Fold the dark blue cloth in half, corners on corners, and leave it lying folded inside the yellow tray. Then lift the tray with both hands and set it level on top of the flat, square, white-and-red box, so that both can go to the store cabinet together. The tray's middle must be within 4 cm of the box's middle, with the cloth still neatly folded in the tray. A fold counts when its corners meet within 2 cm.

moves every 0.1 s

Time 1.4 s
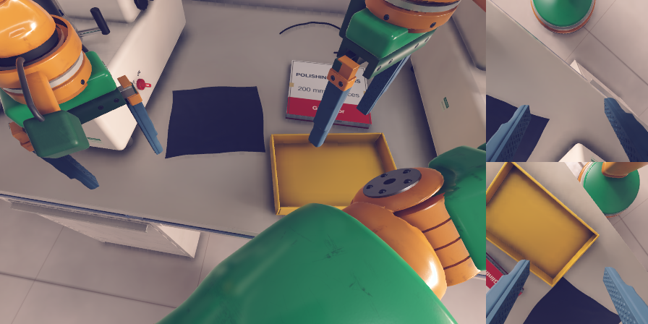C559 R533563303499600500419499442080e577517280 L462573291501600500419501441080e432526251

R500500499500500500497 L500500498
R503502500500501500500
R509506501499503500493
R520514504498507499500 L500500499
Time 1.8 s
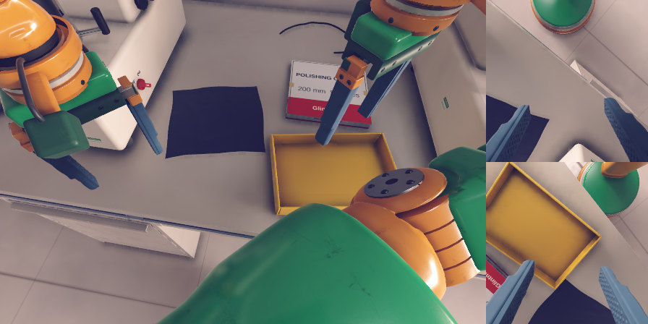C559 R536565303499600499417498444070e579519280 L462573291501600500419501441080e432526251

R530521508498511498493e515524497
R537526511497513498500e515522489
R540527512497514498493e512516484
R541527511497515497500e508509484
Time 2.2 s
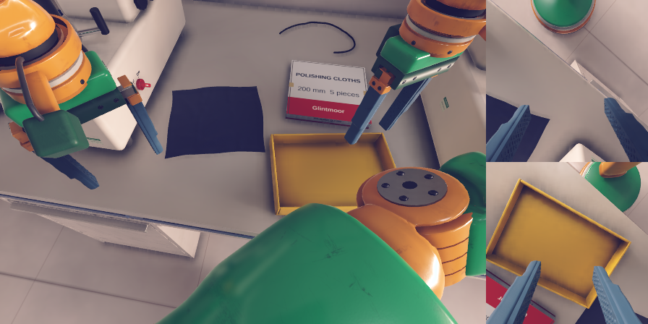C560 R551576309498600493408496461056e584528277 L462573291501600500419501441080e432526251

R541528511497515496493
R541528512497515496500
R541528513498515497493
R541527512498515497500
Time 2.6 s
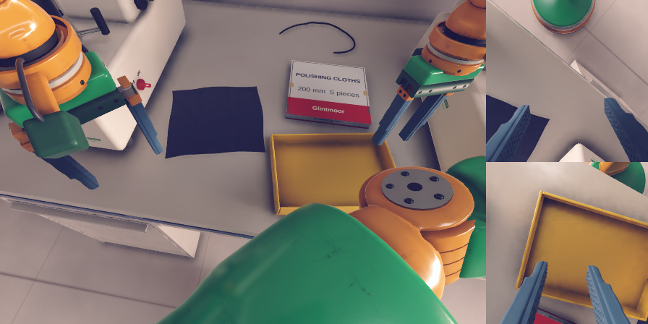C560 R568589314498599488402496483042e586531273 L462573291501600500419501441080e432526251

R540526511498514496500
R534522509498512496500
R525516507499508497500
R514509504500504497500
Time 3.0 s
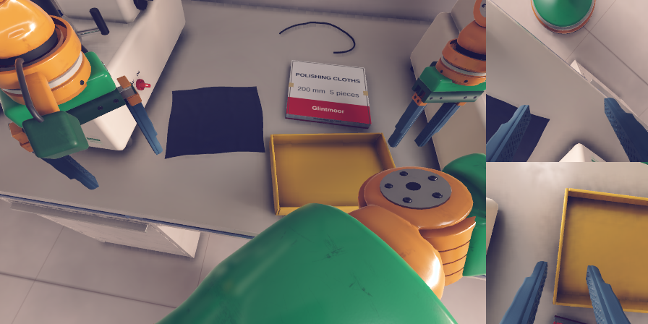C560 R579596318499599484400498497042e586533276 L462573291501600500419501441080e432526251

R506503501501502498497
hold
hold
hold
hold
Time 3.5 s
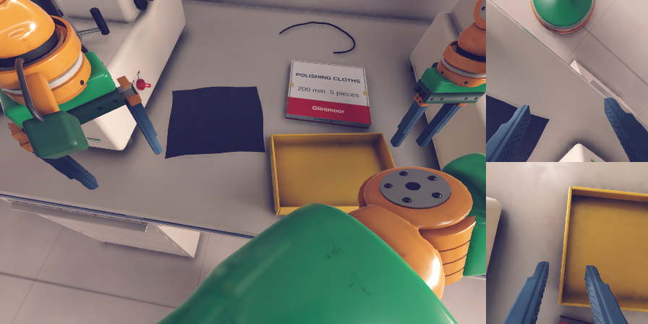C560 R581597318500599484400500499039e586533277 L462573291501600500419501441080e432526251

hold
hold
R499499498
hold
hold
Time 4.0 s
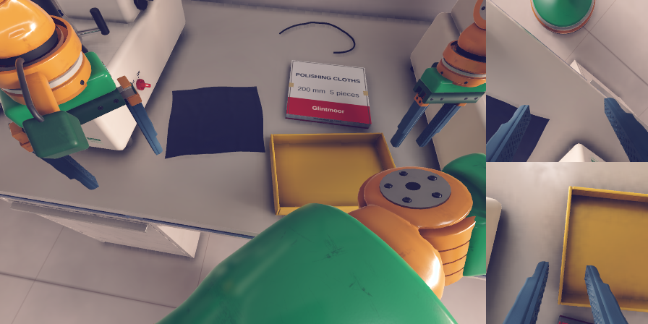C560 R581597318500599485400500498039e586533277 L462573291501600500419501441080e432526251

R500501498
R500508497
R501517496500500500497
R501527496
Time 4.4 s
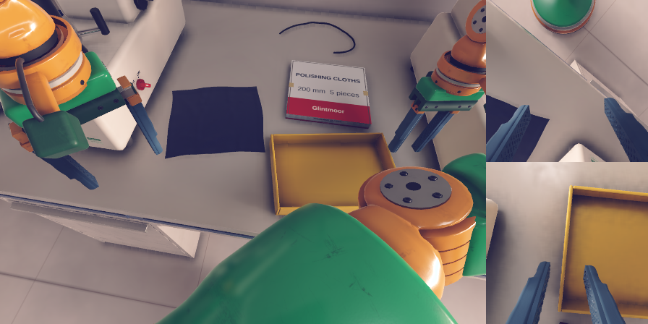C560 R581601317500599484400500499036e586533277 L462573291501600500419501441080e432526251

R501533496
R500531497
R500525498501501500500
R499517499
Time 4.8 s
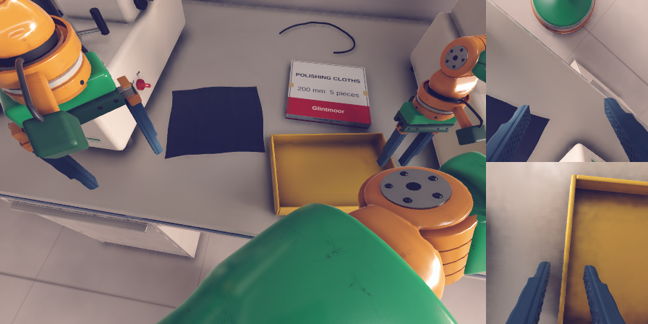C560 R582615317500599484400500499036e586536279 L462573291501600500419501441080e432526251

R499511499
R500505499
hold
hold
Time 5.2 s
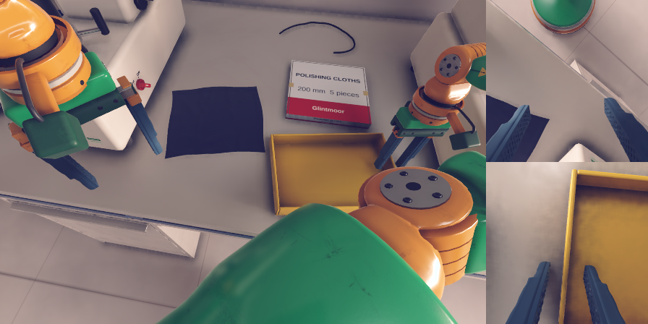C560 R582617317500599485400500499036e586537280 L462573291501600500419501441080e432526251

R499499498500500500464
hold
hold
R500500499
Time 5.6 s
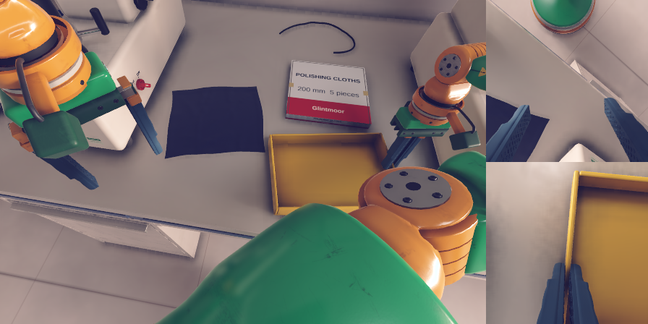C559 R582617317500599484400500499005e586537280 L462573291501600500419501441080e432526251

hold
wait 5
R500500496500499500500
R499500491500498500500
R497500483500497500500
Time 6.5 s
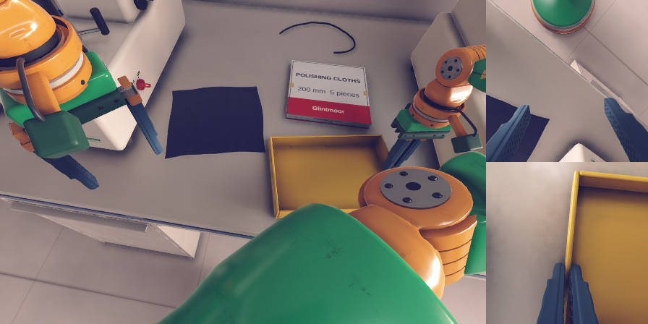C560 R581617315501599485400500498005e586536278 L462573291501600500419501441080e432526251

R494501478500496500500
R487501479
R479500485499497501500
R471500491
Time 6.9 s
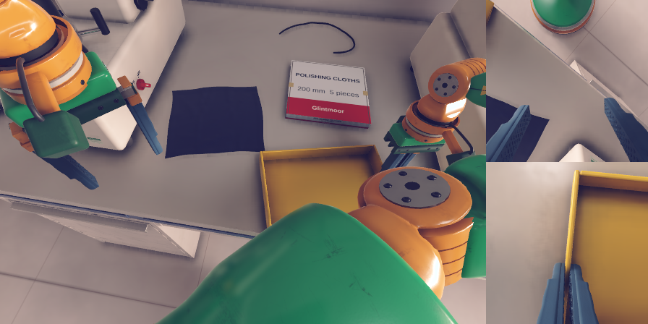C559 R577617309502599486400501494005e587533274 L462573291501600500419501441080e432526252

R465500495
R462500496498499501500e500509513 L499500499
R462500496e499510516
R462500496499498501500e498510518
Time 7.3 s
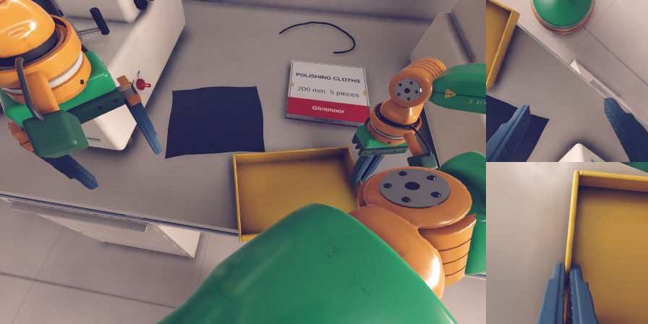C559 R560617307503599485400502492005e586535279 L462573291501600500419501441080e432526251

R463500495
R463500496499498502500
R463500497
R463500497
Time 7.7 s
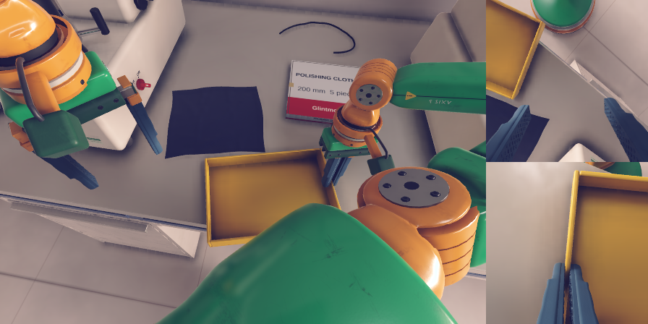C559 R545617307503599485400501490005e584540288 L462573291501600500419501441080e432526251

R465500496499499501500
R472500497
R481500497
R491500498
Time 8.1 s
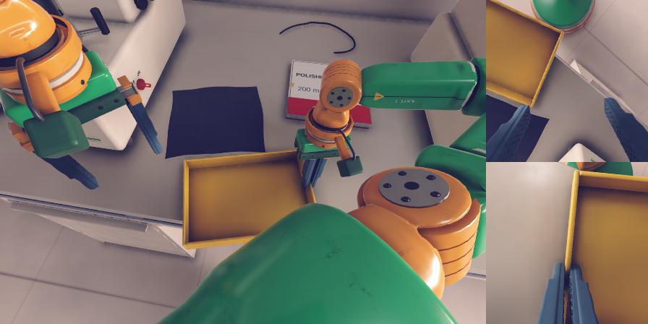C560 R535617306503599485401501490005e580546296 L462573291501600500419501441080e432526251

hold
hold
hold
R499500499500499501523 L499503501502502500497
R499498499 L499507505504505501489
